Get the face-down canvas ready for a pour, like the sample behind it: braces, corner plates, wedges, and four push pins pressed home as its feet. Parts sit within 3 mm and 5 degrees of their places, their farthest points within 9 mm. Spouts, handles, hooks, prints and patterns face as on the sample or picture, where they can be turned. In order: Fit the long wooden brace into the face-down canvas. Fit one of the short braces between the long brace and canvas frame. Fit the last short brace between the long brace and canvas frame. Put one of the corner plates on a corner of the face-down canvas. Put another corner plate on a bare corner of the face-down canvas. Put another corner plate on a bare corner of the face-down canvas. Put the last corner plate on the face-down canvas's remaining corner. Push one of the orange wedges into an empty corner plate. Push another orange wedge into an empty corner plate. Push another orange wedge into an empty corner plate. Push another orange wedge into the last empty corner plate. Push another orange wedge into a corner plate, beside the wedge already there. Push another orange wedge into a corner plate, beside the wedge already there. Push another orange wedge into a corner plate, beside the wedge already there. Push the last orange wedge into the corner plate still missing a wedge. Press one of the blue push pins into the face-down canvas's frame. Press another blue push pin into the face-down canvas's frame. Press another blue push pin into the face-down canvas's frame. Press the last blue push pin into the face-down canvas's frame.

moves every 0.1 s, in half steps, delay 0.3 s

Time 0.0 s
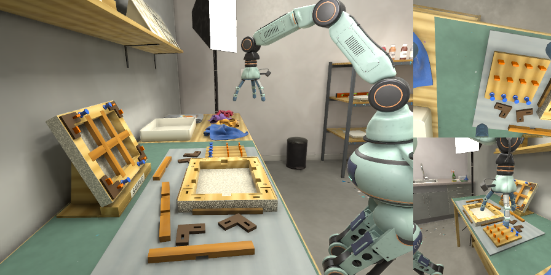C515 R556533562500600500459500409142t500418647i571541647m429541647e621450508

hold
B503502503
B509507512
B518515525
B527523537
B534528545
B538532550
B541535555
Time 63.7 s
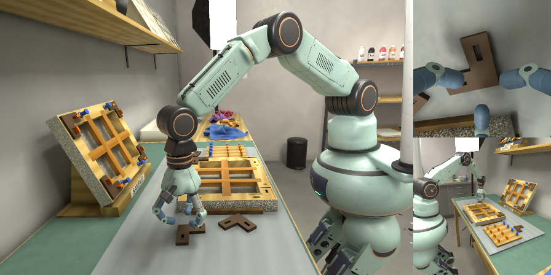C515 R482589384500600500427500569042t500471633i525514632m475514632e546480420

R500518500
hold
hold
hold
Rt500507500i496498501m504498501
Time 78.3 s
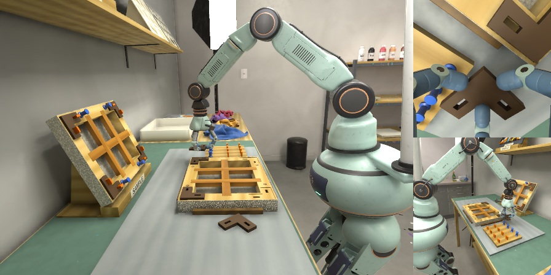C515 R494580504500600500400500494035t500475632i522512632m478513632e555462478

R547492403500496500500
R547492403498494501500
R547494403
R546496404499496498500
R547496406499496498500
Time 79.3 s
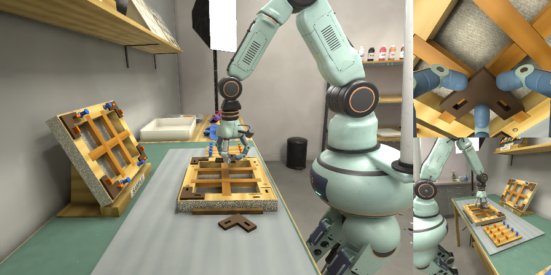C515 R520576450500600501401500486035t500475632i522512632m477513632e573445454

R547510403500494500500i497498499
R545512406
R541520417497496499500
R532526432
R518530458
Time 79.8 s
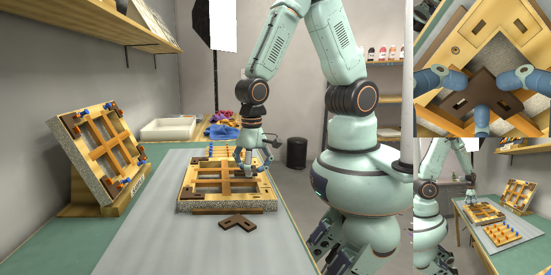C515 R534578421499600501402500481035t500475632i522512632m477513632e578443442

R505528482
R501518497t500503499i498498499m504496497
R500506500i499499499m503496498
hold
hold
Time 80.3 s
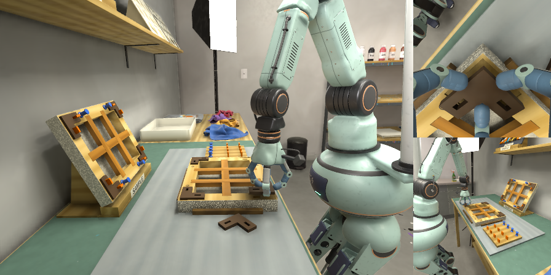C515 R540584409500600500402500480035t500475632i522512632m477513632e575446435

R500502500499496498500t500502499i499500500m503497498
R502506499i500500501m502498499
R502506499497496499500
R502506499497496499500
R500506500i498500499m503498499
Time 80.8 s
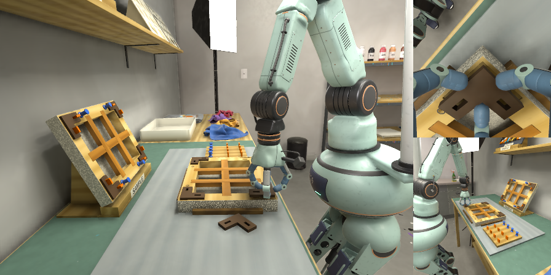C515 R540585409501600499402500478035t500475632i522512632m477513632e574447435

R500508500
hold
hold
Rm504496497
Rt500502499i497499499
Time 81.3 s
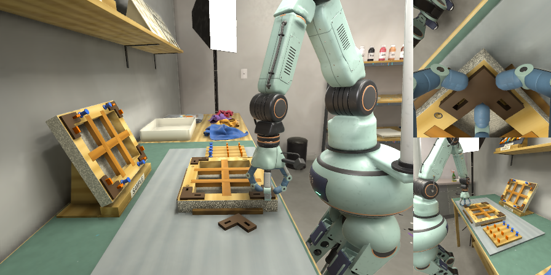C515 R541587408501600498403501476035t500475632i522512632m477513633e573448434

Ri498499499m504497498
Rt500501500i499500500m501499500
Rt500499500i501501500m499501500
Rt500496500i503502500m497502500
Rt500494500i505503500m495503500
Rt500494500i505503501m495503501
Rm495503502
hold
Rm496502502
hold
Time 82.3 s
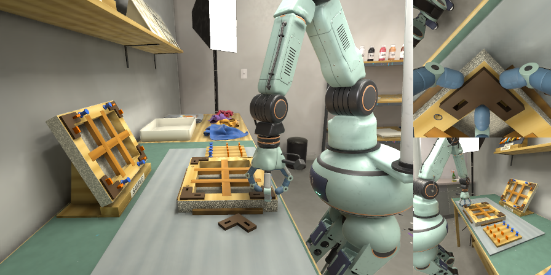C515 R541587408501600498403501476045t500470632i526514632m474515632e573448434

hold
R498488501t500502500i497499499m502499499
R497476499t500507498i490495496m509495496
R489474490500498504500t500512495i483491491m518490490
R475478479498496510500t500514493i482490489m520489488
R454484464496496515500t500496503i506504504m494503504
R437494450495494522500
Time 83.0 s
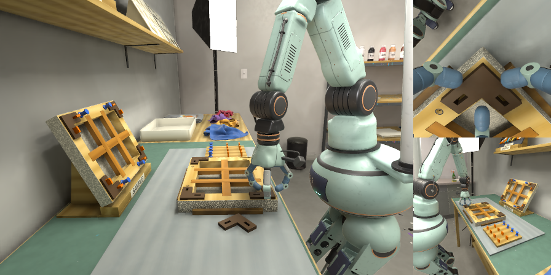C515 R540583408501600498403500476037t500473631i522512630m477513630e575446436

R431504446494492525500
R431510446494492525500t500497501
R447518458496496520500
R465526472497498512500
R485530487499498507500
